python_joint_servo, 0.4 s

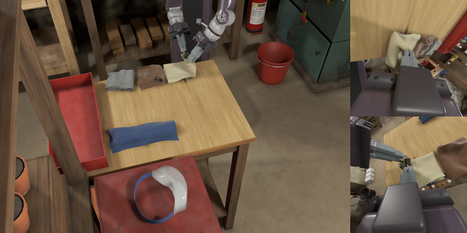R joints -4 55 59 98 4 -96 16, 408 -183 886, 90 -1 -44, -12 -97 -21, 3. L joints -27 61 31 57 72 35 -25, 478 -164 890, 0 -61 -79, 18 -78 60, 2. Torso joints 817. Base. Camera 1676 -502 1874, -66 14 -74, 24 97 -3
right.servo_j([-0.066, 0.958, 1.038, 1.702, 0.073, -1.667, 0.280])
right.gripper.move(0.003)
left.servo_j([-0.478, 1.057, 0.539, 0.991, 1.264, 0.606, -0.439])
left.gripper.move(0.002)
torso.move(0.817)
base.move(0.000, 0.000, 0.000)

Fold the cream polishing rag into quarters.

right.servo_j([0.026, 0.976, 1.039, 1.681, 0.007, -1.656, 0.456])
right.gripper.move(0.000)
left.servo_j([-0.512, 1.135, 0.441, 0.987, 1.227, 0.589, -0.159])
left.gripper.move(0.000)
